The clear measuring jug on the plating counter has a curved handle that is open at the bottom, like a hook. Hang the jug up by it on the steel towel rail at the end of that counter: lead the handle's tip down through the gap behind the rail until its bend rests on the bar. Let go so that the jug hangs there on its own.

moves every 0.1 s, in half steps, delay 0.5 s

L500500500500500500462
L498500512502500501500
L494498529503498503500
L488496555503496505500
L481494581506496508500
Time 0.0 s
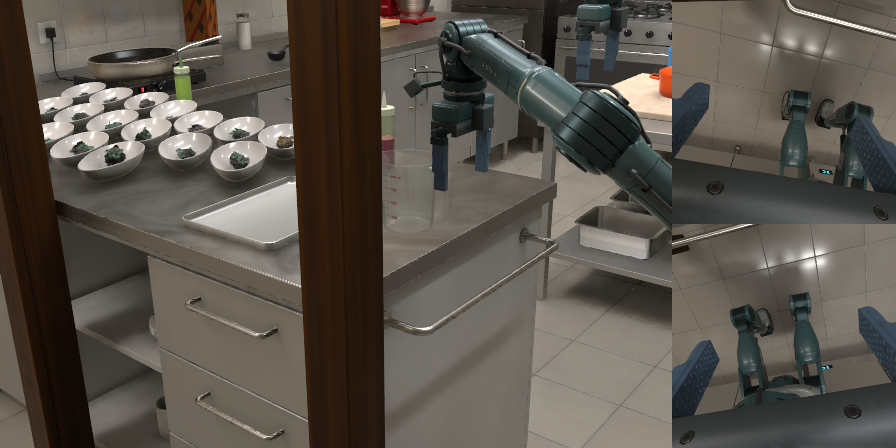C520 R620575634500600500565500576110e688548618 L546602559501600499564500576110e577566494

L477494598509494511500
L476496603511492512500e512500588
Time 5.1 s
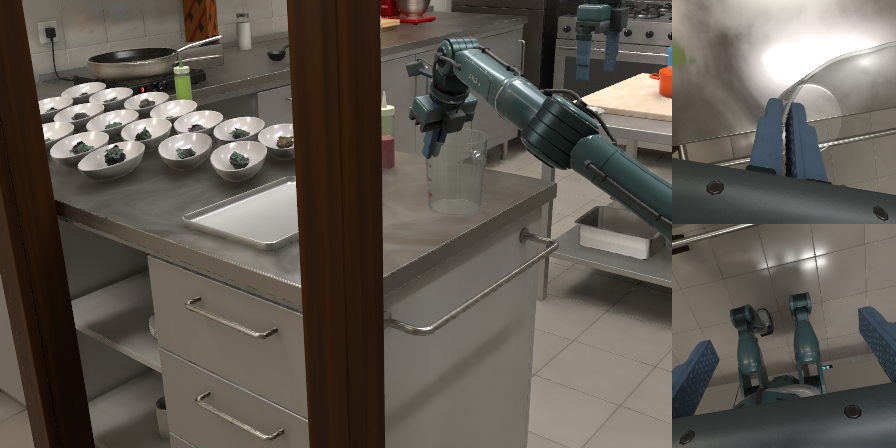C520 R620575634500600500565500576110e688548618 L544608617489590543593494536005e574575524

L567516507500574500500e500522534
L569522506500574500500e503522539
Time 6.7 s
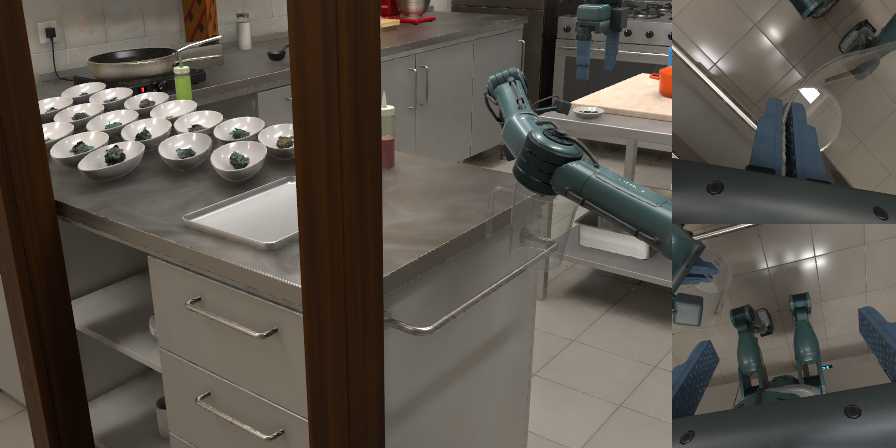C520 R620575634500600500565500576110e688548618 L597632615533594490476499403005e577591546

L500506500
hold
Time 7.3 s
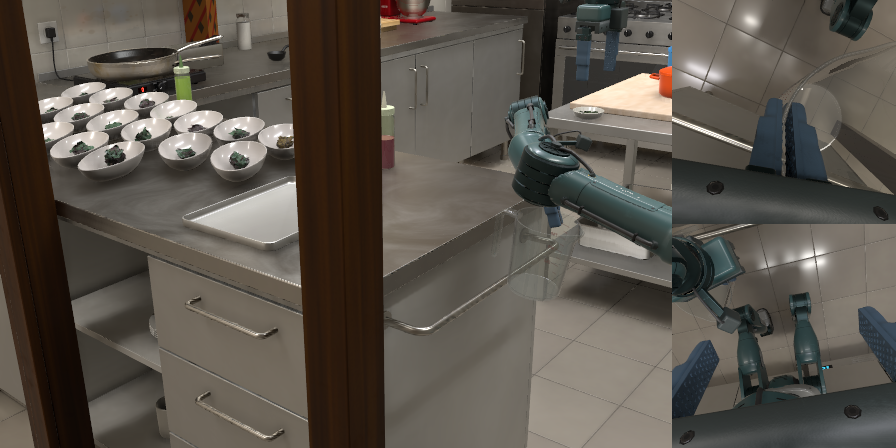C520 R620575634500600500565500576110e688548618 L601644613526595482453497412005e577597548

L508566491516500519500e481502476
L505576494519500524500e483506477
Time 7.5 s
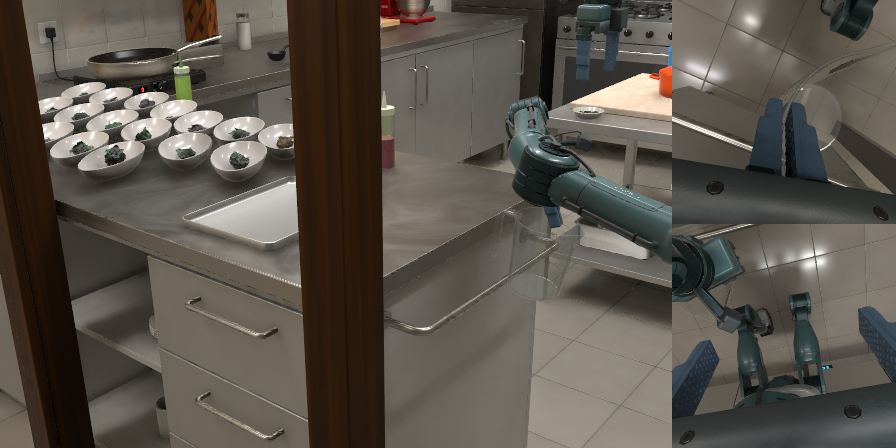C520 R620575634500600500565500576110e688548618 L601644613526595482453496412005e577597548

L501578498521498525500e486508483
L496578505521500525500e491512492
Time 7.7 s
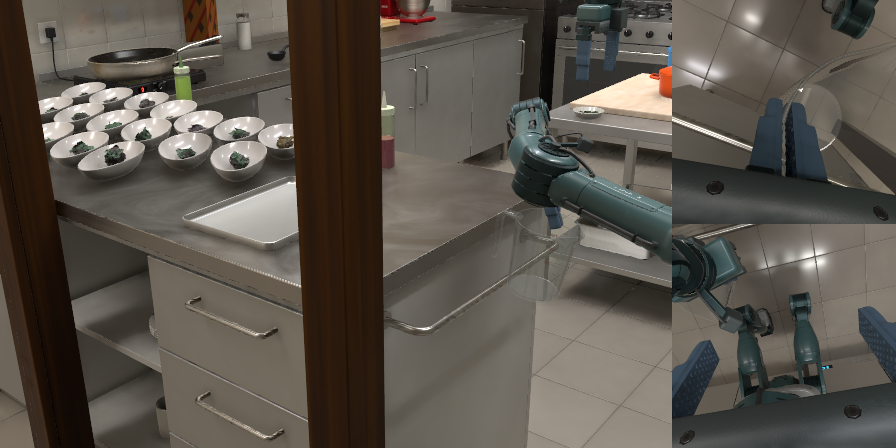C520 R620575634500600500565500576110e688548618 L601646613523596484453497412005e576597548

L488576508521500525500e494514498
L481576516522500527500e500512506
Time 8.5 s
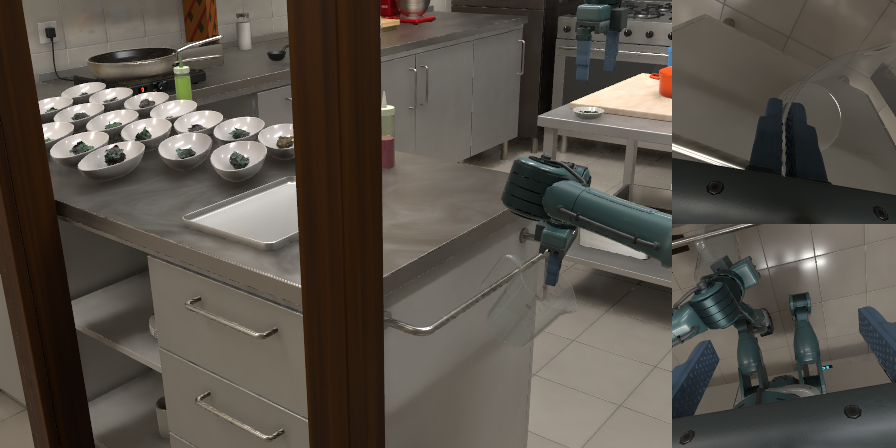C520 R620575634500600500565500576110e688548618 L599678615488598513452506412005e572601544

L496502502
hold
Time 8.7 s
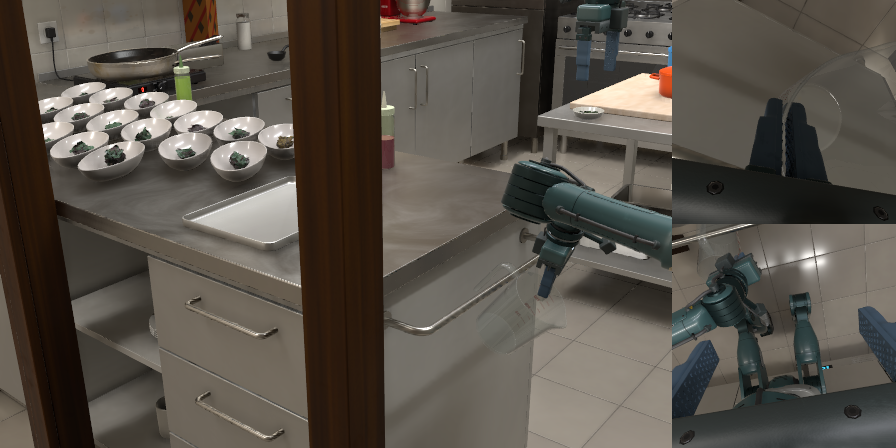C520 R620575634500600500565500576110e688548618 L597683617482596519452508413005e572602544

hold
L500498500502500501500
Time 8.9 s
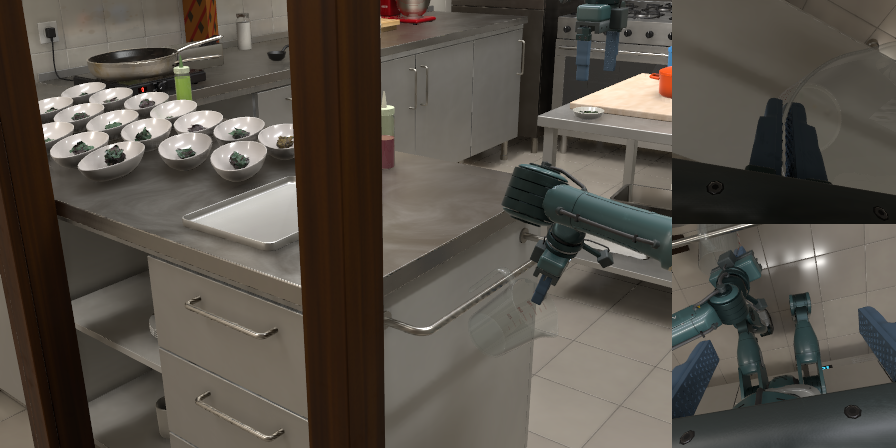C520 R620575634500600500565500576110e688548618 L594687619476594525451510413005e573604546

L500500500
L498504499
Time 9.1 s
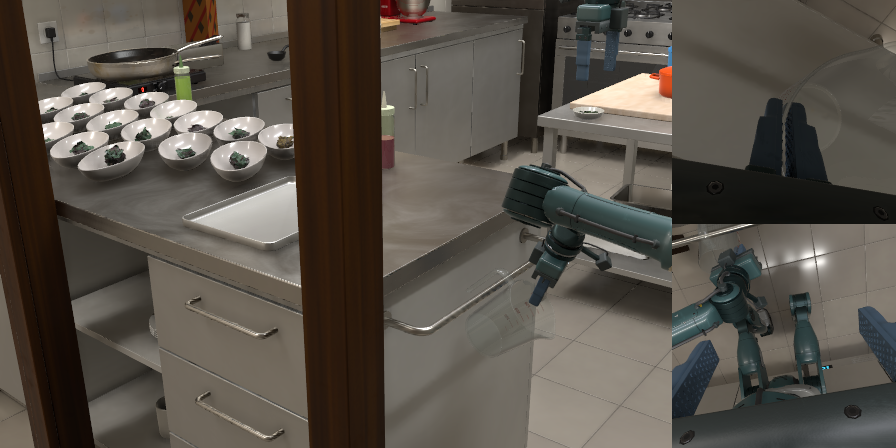C520 R620575634500600500565500576110e688548618 L594687619475594525451510413005e573605546

L498508499
L500510500
L500510500
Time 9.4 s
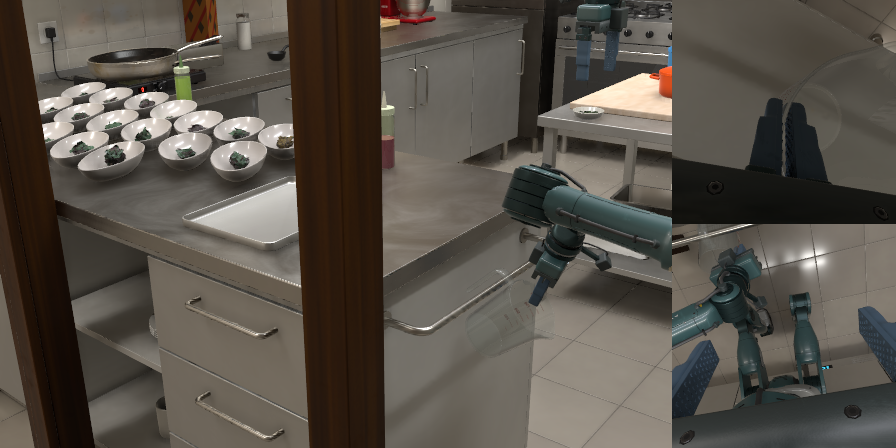C520 R620575634500600500565500576110e688548618 L594687619475594525451510413005e573605546

L500508500
L500508500
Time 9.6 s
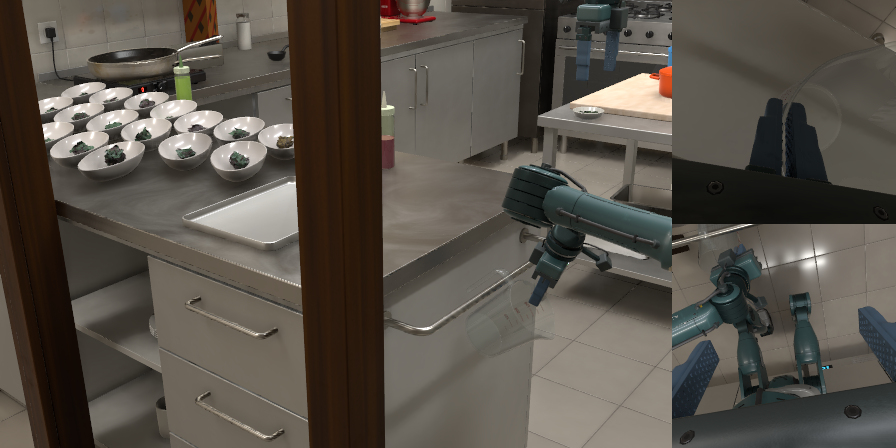C520 R620575634500600500565500576110e688548618 L594688619475593525451510413005e573605546

L500510500
L500512500
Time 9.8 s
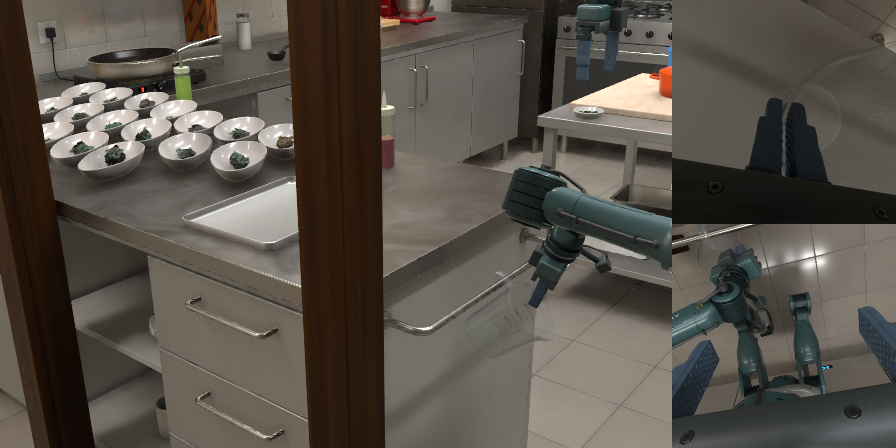C520 R620575634500600500565500576110e688548618 L594689619475593525451510413005e573606546

L501498498
hold
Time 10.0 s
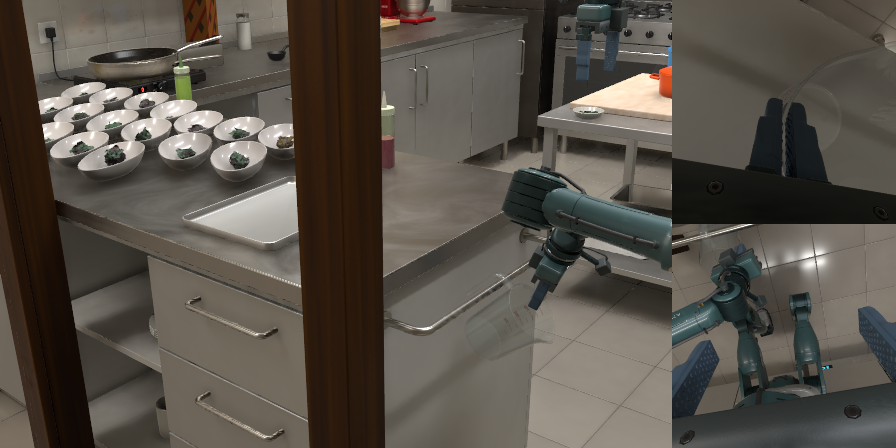C520 R620575634500600500565500576110e688548618 L594690619475593525451510413005e573606546

hold
hold
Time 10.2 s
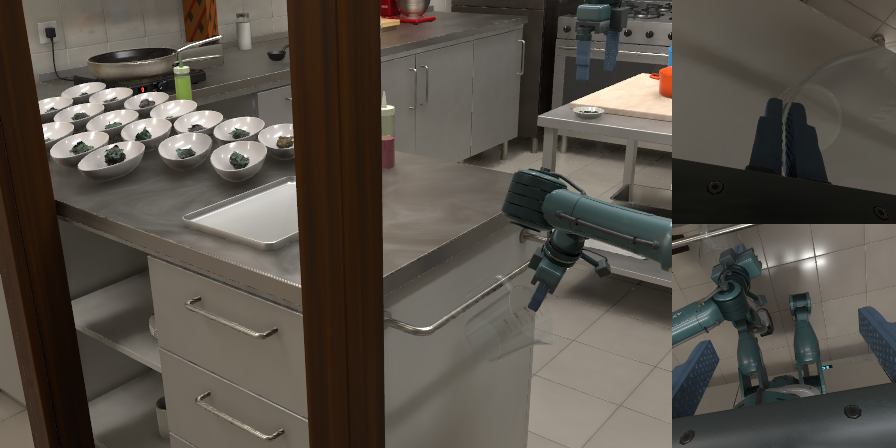C520 R620575634500600500565500576110e688548618 L594690619474593526451510413005e573606547

hold
hold
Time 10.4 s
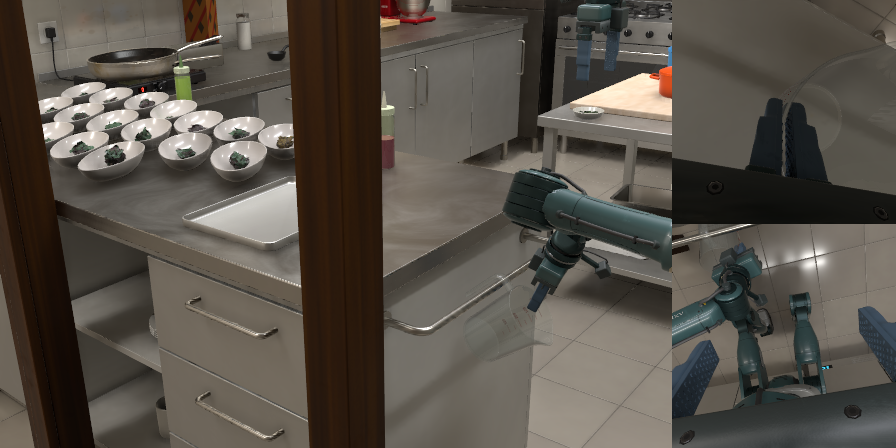C520 R620575634500600500565500576110e688548618 L594690619473593525451510413005e573607547

L500500500500500500535
hold
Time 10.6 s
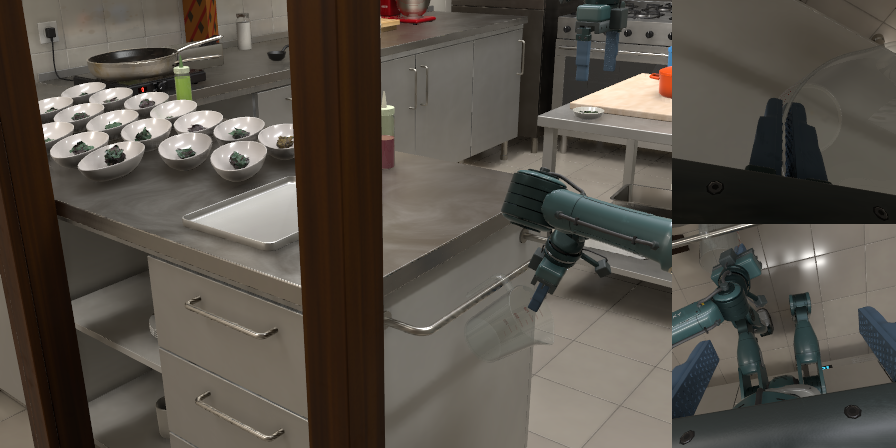C520 R620575634500600500565500576110e688548618 L594690619475593525451510413005e573606546

hold
hold
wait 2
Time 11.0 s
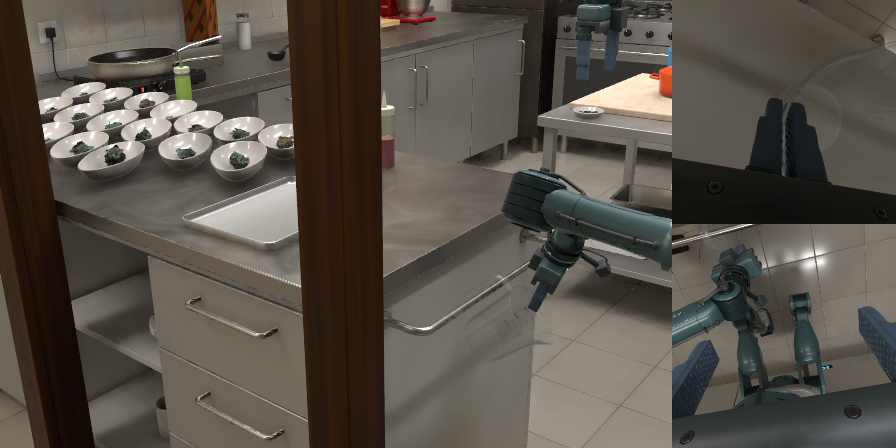C520 R620575634500600500565500576110e688548618 L594690619475593525451510413005e573607546

L503496500
L508488494
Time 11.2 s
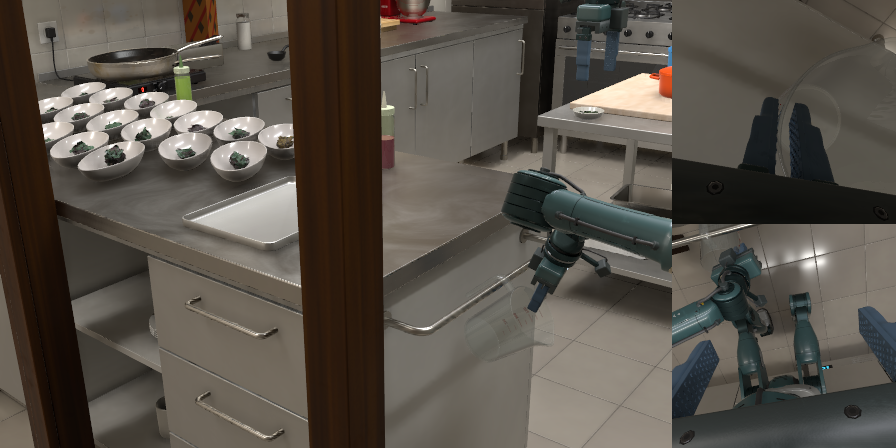C520 R620575634500600500565500576110e688548618 L594690619475593525451510413020e573607546

L516470487
L525446477
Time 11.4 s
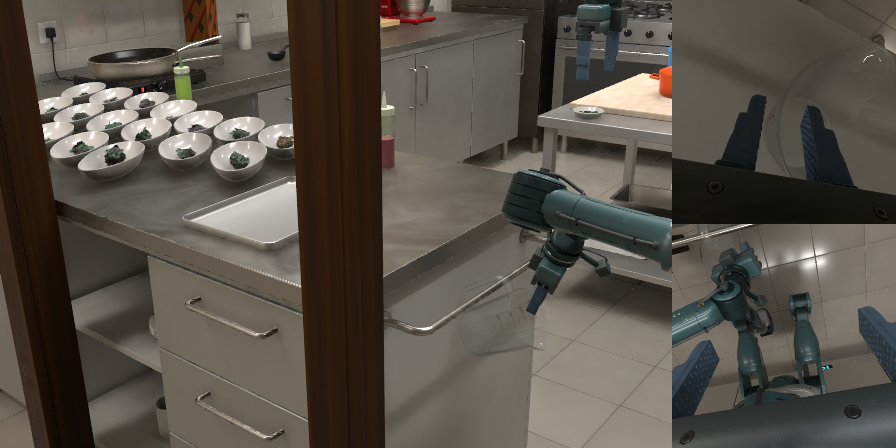C520 R620575634500600500565500576110e688548618 L594690619475593525451510413038e573607546

L530426473
L529416475
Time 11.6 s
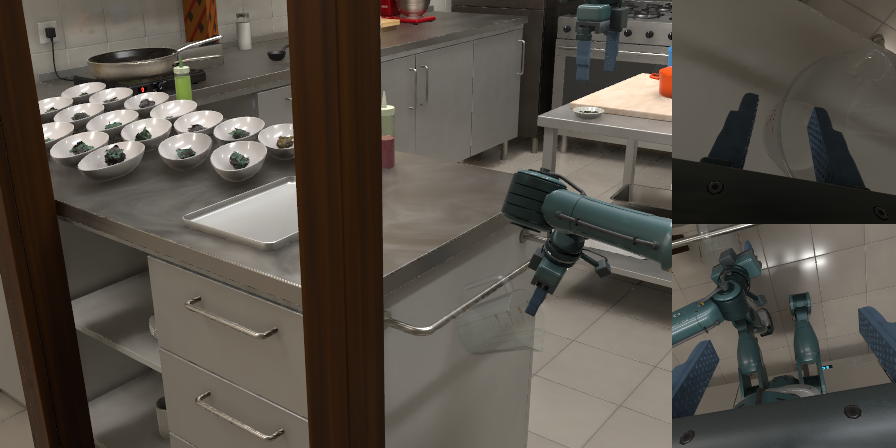C520 R620575634500600500565500576110e688548618 L594690619475593525451510413040e573606546

L522414480e506444481
L516410485
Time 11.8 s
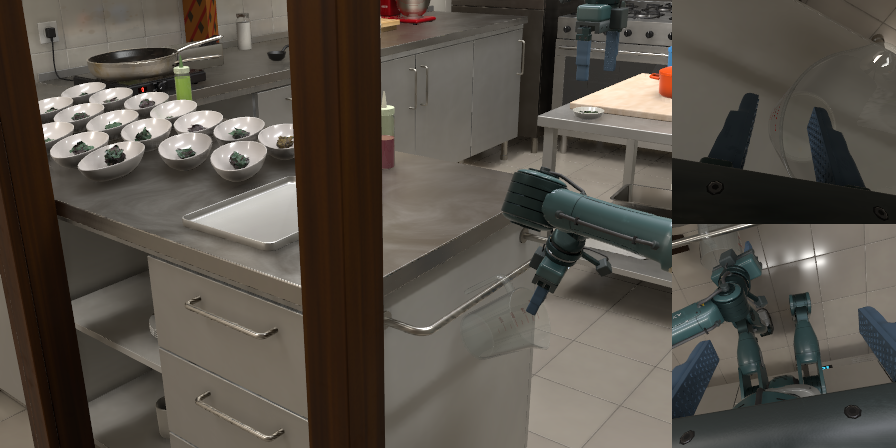C520 R620575634500600500565500576110e688548618 L595688618475593525451510413040e573605546

L511418491
L507440495
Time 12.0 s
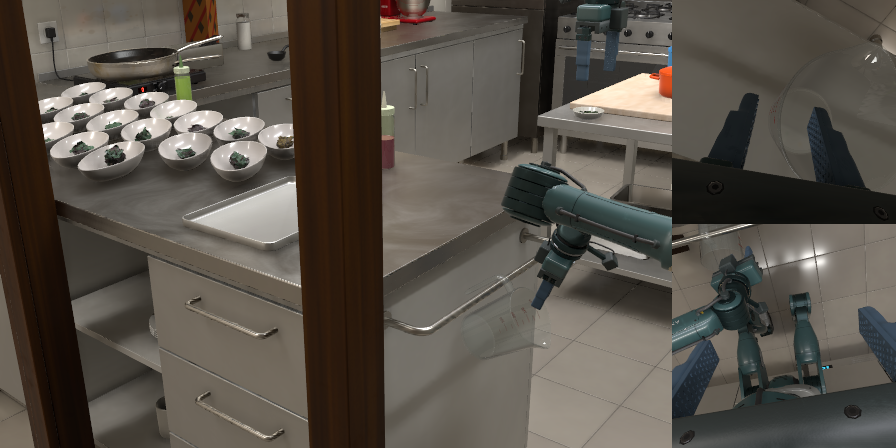C520 R620575634500600500565500576110e688548618 L598682615475593526451511413040e572600544

L503466500
L500486500
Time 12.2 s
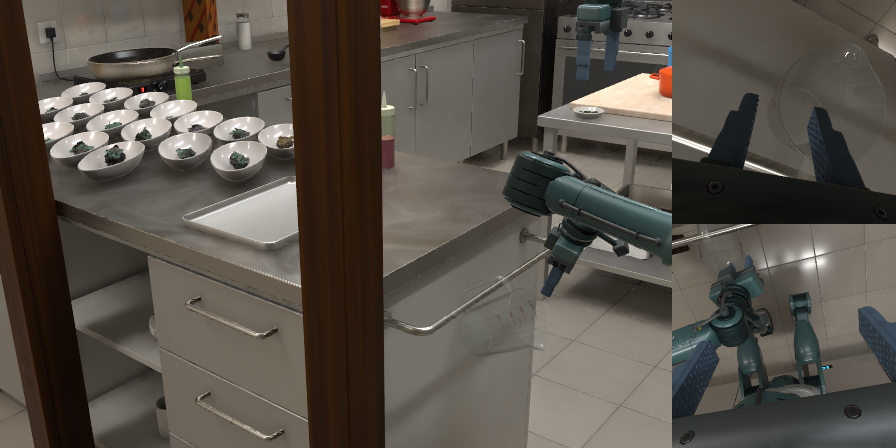C520 R620575634500600500565500576110e688548618 L601673613475593526451511413040e573594541

hold
hold
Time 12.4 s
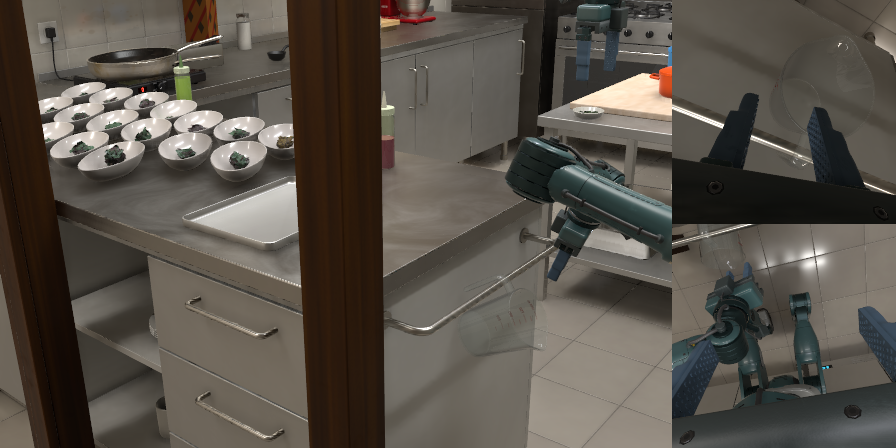C520 R620575634500600500565500576110e688548618 L602663612475593526451511413040e573589539

hold
hold
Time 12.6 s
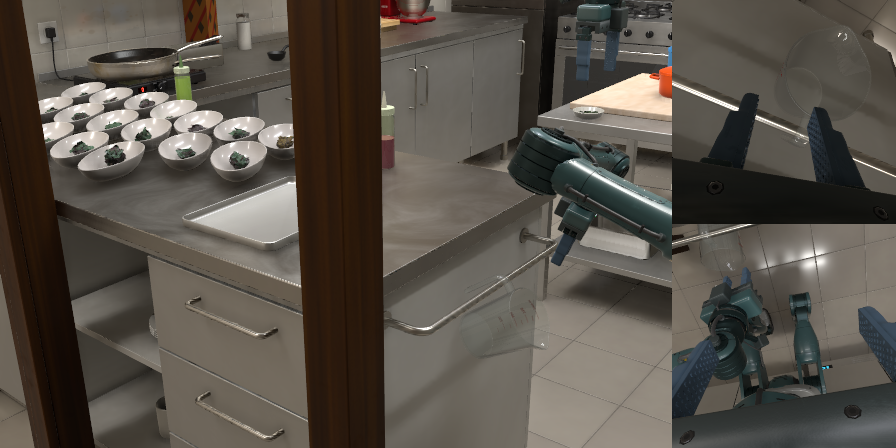C520 R620575634500600500565500576110e688548618 L603658611475593526451510413040e573588538

hold
hold
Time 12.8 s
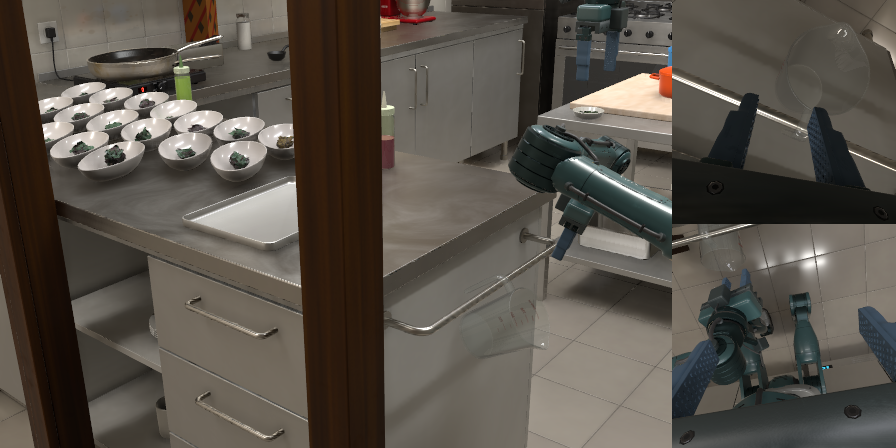C520 R620575634500600500565500576110e688548618 L603657611475593525451510413040e574587538

hold
hold
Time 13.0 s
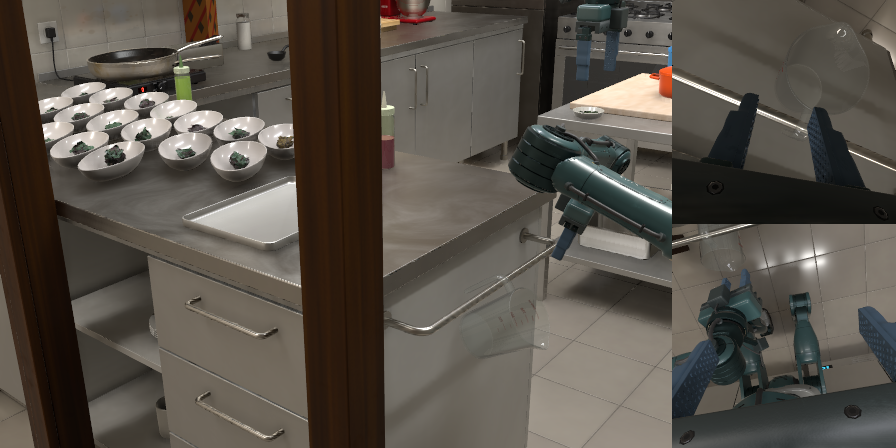C520 R620575634500600500565500576110e688548618 L603657611475593525451510413040e573587538

hold
hold
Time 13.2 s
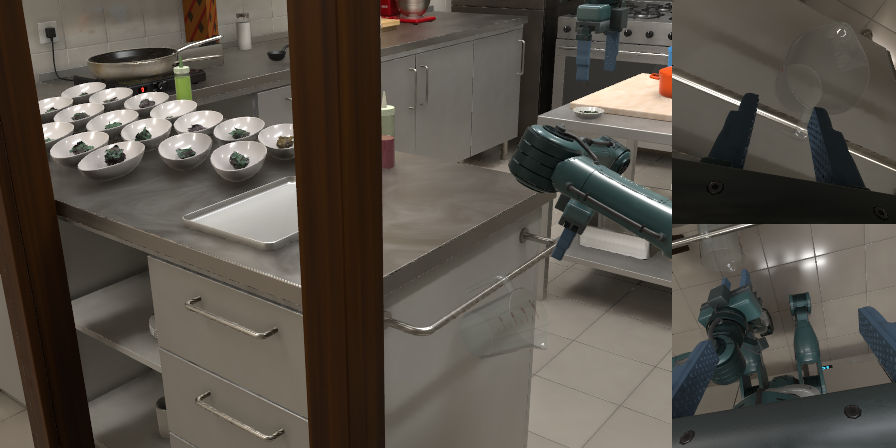C520 R620575634500600500565500576110e688548618 L603657611475593525451510413040e573587538

hold
hold
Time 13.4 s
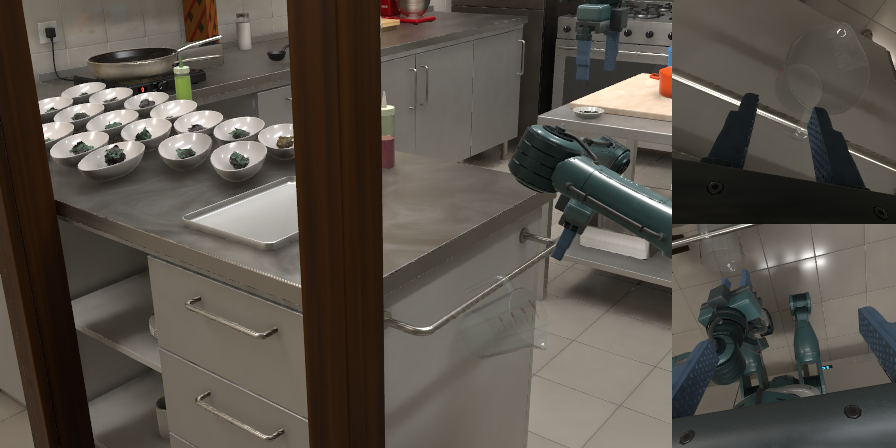C520 R620575634500600500565500576110e688548618 L603657611475593525451510413040e573587538

hold
hold
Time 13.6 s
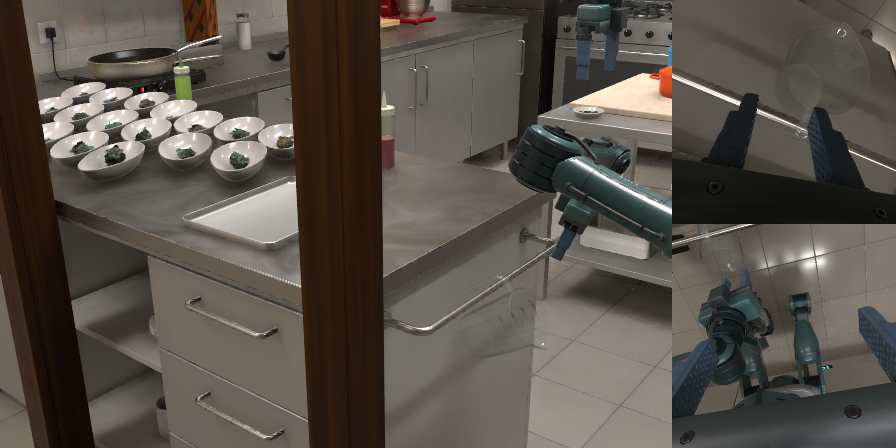C520 R620575634500600500565500576110e688548618 L603657611475593525451510413040e573587538

done
